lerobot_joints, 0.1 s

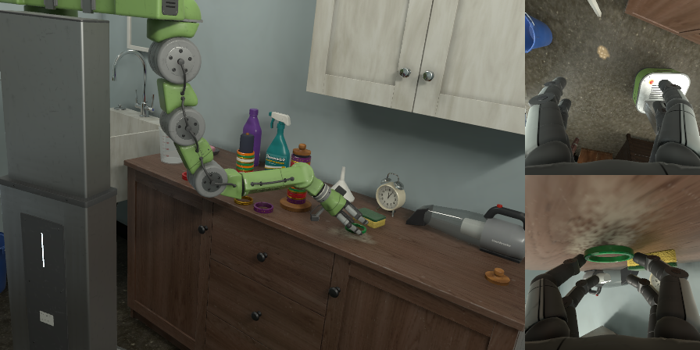R joints 42 9 5 79 146 49 104, 489 -652 39, 41 -71 -58, 87 50 1, 66, tips 18 -45 147, 18 37 147, -18 29 146, -18 -29 146. L joints 45 -14 54 67 52 -137 97, 365 477 59, 0 0 -100, 0 -100 0, 126, tips 18 74 147, 18 -74 147, -18 -74 147, -18 74 147. Torso joints 737. Base. Camera -987 -877 646, 89 34 -31, 39 -92 9
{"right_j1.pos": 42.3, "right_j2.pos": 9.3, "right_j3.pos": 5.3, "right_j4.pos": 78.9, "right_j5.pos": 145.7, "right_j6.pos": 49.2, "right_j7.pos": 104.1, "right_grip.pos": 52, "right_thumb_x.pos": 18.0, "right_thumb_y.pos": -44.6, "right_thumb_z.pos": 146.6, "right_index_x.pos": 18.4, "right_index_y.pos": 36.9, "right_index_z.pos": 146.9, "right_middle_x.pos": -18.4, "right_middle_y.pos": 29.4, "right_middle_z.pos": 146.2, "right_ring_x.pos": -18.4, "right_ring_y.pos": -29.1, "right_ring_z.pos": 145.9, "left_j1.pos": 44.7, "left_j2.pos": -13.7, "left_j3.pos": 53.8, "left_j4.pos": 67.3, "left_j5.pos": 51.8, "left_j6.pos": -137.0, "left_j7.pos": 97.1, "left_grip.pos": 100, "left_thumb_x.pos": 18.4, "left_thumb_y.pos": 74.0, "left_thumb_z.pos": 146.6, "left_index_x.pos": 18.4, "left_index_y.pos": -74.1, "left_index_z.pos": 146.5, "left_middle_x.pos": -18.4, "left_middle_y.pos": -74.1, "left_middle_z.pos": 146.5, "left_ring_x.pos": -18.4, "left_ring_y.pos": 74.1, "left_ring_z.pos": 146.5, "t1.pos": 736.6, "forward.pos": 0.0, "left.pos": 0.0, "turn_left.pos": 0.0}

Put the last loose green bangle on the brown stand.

{"right_j1.pos": 41.2, "right_j2.pos": 6.9, "right_j3.pos": 9.8, "right_j4.pos": 85.1, "right_j5.pos": 144.3, "right_j6.pos": 58.7, "right_j7.pos": 98.7, "right_grip.pos": 40, "right_thumb_x.pos": 18.0, "right_thumb_y.pos": -41.0, "right_thumb_z.pos": 146.5, "right_index_x.pos": 18.4, "right_index_y.pos": 31.3, "right_index_z.pos": 145.8, "right_middle_x.pos": -18.4, "right_middle_y.pos": 31.5, "right_middle_z.pos": 145.9, "right_ring_x.pos": -18.4, "right_ring_y.pos": -30.3, "right_ring_z.pos": 146.0, "left_j1.pos": 44.7, "left_j2.pos": -13.7, "left_j3.pos": 53.7, "left_j4.pos": 67.4, "left_j5.pos": 51.8, "left_j6.pos": -137.0, "left_j7.pos": 97.0, "left_grip.pos": 100, "left_thumb_x.pos": 18.4, "left_thumb_y.pos": 74.0, "left_thumb_z.pos": 146.6, "left_index_x.pos": 18.4, "left_index_y.pos": -74.1, "left_index_z.pos": 146.5, "left_middle_x.pos": -18.4, "left_middle_y.pos": -74.1, "left_middle_z.pos": 146.5, "left_ring_x.pos": -18.4, "left_ring_y.pos": 74.1, "left_ring_z.pos": 146.5, "t1.pos": 736.8, "forward.pos": -0.1, "left.pos": -0.2, "turn_left.pos": 0.0}
